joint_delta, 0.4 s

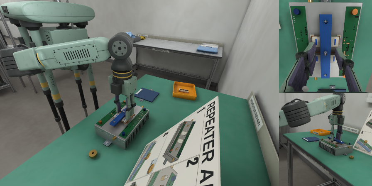R joints 60 105 -77 96 -73 100 -61, 723 -83 82, 0 0 -100, -98 -18 0, 42. Torso joints 581. Base. Camera 1020 -356 410, -54 66 -52, 76 64 3

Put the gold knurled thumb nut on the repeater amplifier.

R501513513477511517486500 B500500500
